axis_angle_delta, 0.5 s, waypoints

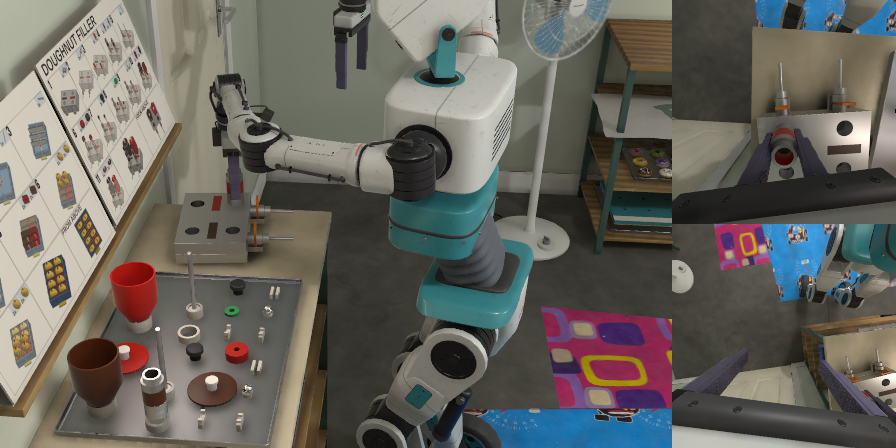R 381 -336 297, 0 0 -100, 0 100 0, 128. L 552 -14 98, 0 0 -100, -48 88 0, 38. Base. Camera -351 1618 1128, 31 -79 -52, -93 -37 1

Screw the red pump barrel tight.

right position: 0.0 0.0 0.0
left position: 0.0 0.0 0.0; rotation: -0.01 0.01 -1.00 58.9; gripper: 2.8
base: 0.0 0.0 0.0
